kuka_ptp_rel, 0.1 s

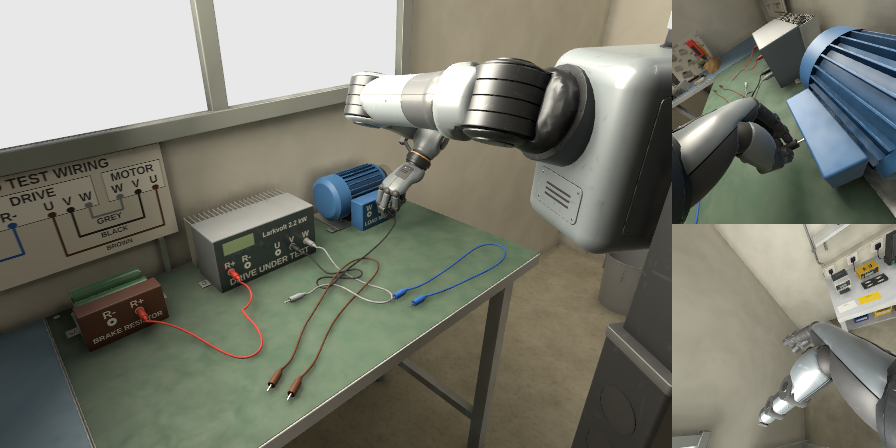R joints 6 86 51 121 -99 92 -56, 449 -307 566, 76 52 -39, 42 -85 -32, 96, tips 17 -13 122, 29 106 123, 6 107 125, -18 107 121. L joints 74 44 -89 67 -106 100 -14, 563 246 55, 15 9 -98, 56 -83 1, 6, tips 16 -37 122, 25 -59 124, 6 -59 124, -14 -42 56. Torso joints 674. Base. Camera -474 517 566, 88 -11 -46, -14 -99 -3

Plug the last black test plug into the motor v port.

R: PTP_REL {A1 -0.01, A2 -0.13, A3 0.15, A4 0.05, A5 0.00, A6 0.12, A7 -0.06}
L: PTP_REL {A1 -0.02, A2 0.25, A3 0.00, A4 0.82, A5 0.06, A6 0.13, A7 0.58}
L: GRIP(0.0)
